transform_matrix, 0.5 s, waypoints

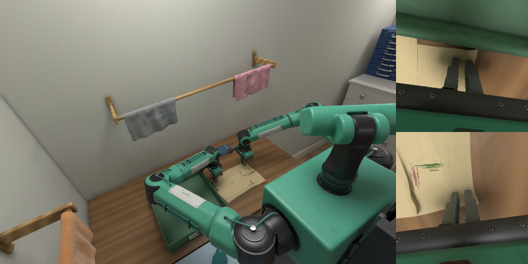R 588 -121 800, 1 0 -100, 100 0 1, 10. L 584 94 798, 0 0 -100, 100 0 0, 11. Base. Camera -105 431 1730, 74 -30 -60, -46 -88 -13
right matrix: -0.002 1.000 0.007 0.588 1.000 0.002 0.002 -0.121 0.002 0.007 -1.000 0.800; gripper: 0.010
left matrix: 0.002 1.000 0.000 0.584 1.000 -0.002 -0.003 0.094 -0.003 0.000 -1.000 0.798; gripper: 0.011
base: 0.000 0.000 0.000

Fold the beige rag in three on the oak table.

right matrix: -0.001 1.000 0.012 0.584 1.000 0.001 0.002 -0.121 0.002 0.012 -1.000 0.802; gripper: 0.034
left matrix: 0.002 1.000 0.004 0.573 1.000 -0.002 -0.009 0.094 -0.009 0.004 -1.000 0.798; gripper: 0.036
